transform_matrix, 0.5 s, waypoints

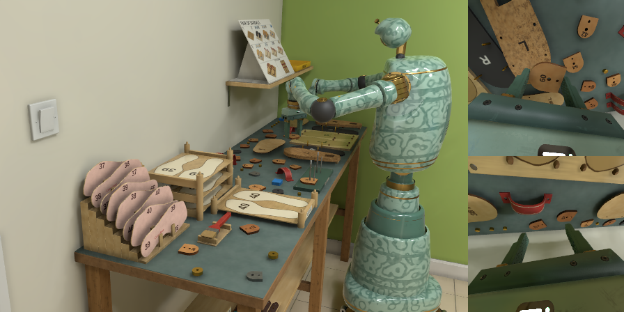R 588 -210 101, 59 22 -78, -34 94 1, 72. L 467 211 115, 0 0 -100, 52 85 0, 61. Base. Camera -56 2197 645, 36 -88 -30, -92 -38 2
right matrix: -0.736 -0.340 0.586 0.588 -0.262 0.940 0.216 -0.210 -0.625 0.005 -0.781 0.101; gripper: 0.072
left matrix: -0.854 0.521 0.005 0.467 0.521 0.854 -0.002 0.211 -0.005 0.000 -1.000 0.115; gripper: 0.061
base: 0.000 0.000 0.000

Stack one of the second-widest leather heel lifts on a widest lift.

right matrix: -0.734 -0.342 0.587 0.705 -0.265 0.940 0.216 -0.208 -0.625 0.003 -0.780 0.057
left matrix: -0.854 0.521 0.006 0.467 0.521 0.854 -0.002 0.211 -0.006 0.001 -1.000 0.115; gripper: 0.051
